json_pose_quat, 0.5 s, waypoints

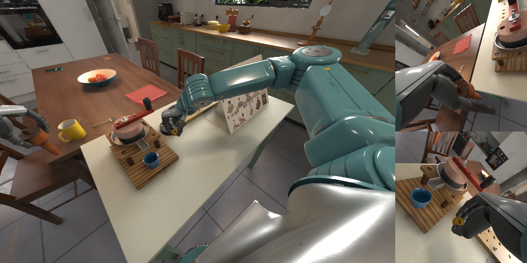R 510 -186 125, 0 0 -100, 94 34 0, 23, tips 15 28 124, 21 64 125, 4 67 125. L 681 197 193, 0 0 -100, -82 57 0, 46, tips 15 -14 125, 21 -74 125, 4 -75 125. Base. Camera 163 -47 494, 57 -41 -71, -59 -81 0
{"right": {"position": [0.510, -0.186, 0.125], "rotation": [0.002, -0.574, -0.819, 0.000], "gripper": 0.023, "thumb": [0.015, 0.028, 0.124], "index": [0.021, 0.064, 0.125], "middle": [0.004, 0.067, 0.125]}, "left": {"position": [0.681, 0.197, 0.193], "rotation": [0.001, 0.463, -0.886, -0.001], "gripper": 0.046, "thumb": [0.015, -0.014, 0.125], "index": [0.021, -0.074, 0.125], "middle": [0.004, -0.075, 0.125]}, "base": [0.000, 0.000, 0.000]}

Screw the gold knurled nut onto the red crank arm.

{"right": {"position": [0.513, -0.126, 0.229], "rotation": [0.002, -0.520, -0.854, 0.000], "gripper": 0.008, "thumb": [0.016, 0.039, 0.121], "index": [0.021, 0.056, 0.123], "middle": [0.004, 0.064, 0.124]}, "left": {"position": [0.681, 0.197, 0.194], "gripper": 0.031, "thumb": [0.017, -0.042, 0.119], "index": [0.020, -0.057, 0.121], "middle": [0.004, -0.066, 0.123]}}
